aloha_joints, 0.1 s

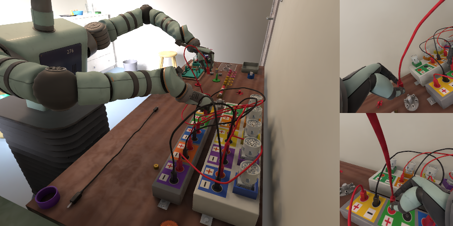R joints 101 31 -82 75 67 -47 113, 677 92 82, 4 59 -81, 100 -7 0, 1, tips 8 29 104, 14 49 106, 6 38 53. L joints 100 95 -91 108 71 -25 75, 631 303 157, 28 -38 -88, -96 -6 -28, 1, tips 14 -30 104, 13 -50 106, 5 -38 52. Torso joints 128. Base. Camera 798 -531 437, -33 79 -51, 93 38 -1
[1.753, 1.651, -1.588, 1.889, 1.236, -0.438, 1.317, 0.02, 0.014, -0.030, 0.104, 0.013, -0.050, 0.106, 0.005, -0.038, 0.052, 1.769, 0.548, -1.439, 1.306, 1.162, -0.821, 1.975, 0.02, 0.008, 0.029, 0.104, 0.014, 0.049, 0.106, 0.006, 0.038, 0.053, 0.128, 0.000, 0.000, 0.000]

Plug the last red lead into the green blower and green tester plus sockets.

[1.753, 1.651, -1.588, 1.889, 1.236, -0.438, 1.317, 0.00, 0.014, -0.038, 0.101, 0.015, -0.042, 0.103, 0.005, -0.038, 0.052, 1.769, 0.548, -1.439, 1.305, 1.163, -0.821, 1.974, 0.00, 0.010, 0.038, 0.102, 0.015, 0.040, 0.103, 0.006, 0.038, 0.053, 0.128, 0.000, 0.000, 0.000]
